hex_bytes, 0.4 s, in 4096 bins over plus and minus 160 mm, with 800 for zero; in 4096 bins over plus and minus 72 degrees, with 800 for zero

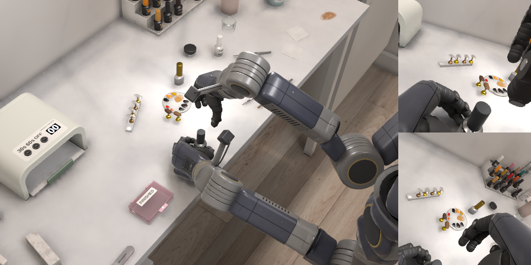R 60 911 857, 0 100 0, -43 0 90, 50, tips 15 15 124, 24 79 125, 7 79 126, -10 40 66, -22 39 59. L 45 1031 853, 30 59 75, 93 0 -36, 29, tips 16 -24 124, 23 -67 126, 6 -68 125, -10 -43 56, -22 -42 51. Camera 1052, 3 75 66, 100 -4 0

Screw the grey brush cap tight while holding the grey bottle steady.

6B075A68C7FD8026607A88008008008008008008008008008008008008008008007728015C68008008006027F88B480180472B80180073980180581184480181483B
